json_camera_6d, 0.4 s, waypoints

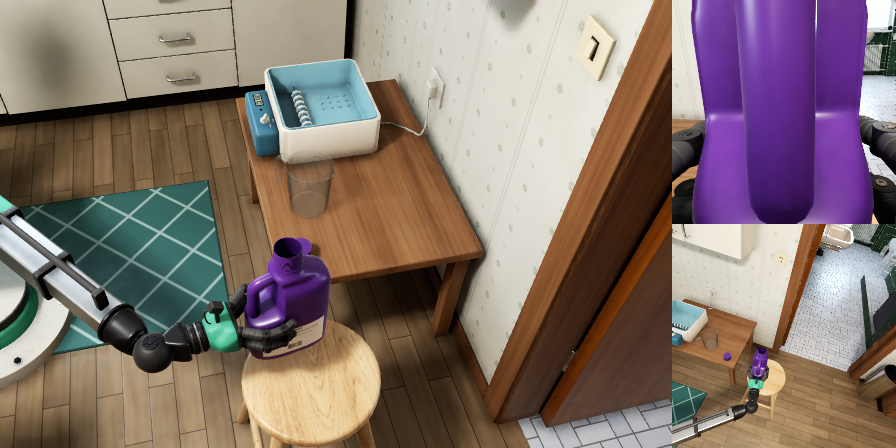R -109 166 1283, 91 -28 30, 41 69 -60, 83, tips 18 -50 147, 18 49 148, -18 49 147, -18 -50 148. Camera 1274, 4 -67 -74
{"arm": {"position": [-0.109, 0.166, 1.283], "rotation": [0.039, -0.667, -0.744, 0.409, 0.690, -0.598], "gripper": 0.083, "thumb": [0.018, -0.050, 0.147], "index": [0.018, 0.049, 0.148], "middle": [-0.018, 0.049, 0.147], "ring": [-0.018, -0.050, 0.148]}}

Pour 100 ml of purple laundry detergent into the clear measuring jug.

{"arm": {"position": [-0.065, 0.100, 1.338], "rotation": [0.033, -0.665, -0.746, 0.518, 0.649, -0.557], "gripper": 0.068, "thumb": [0.018, -0.022, 0.144], "index": [0.018, 0.011, 0.142], "middle": [-0.018, 0.008, 0.139], "ring": [-0.018, -0.012, 0.143]}}
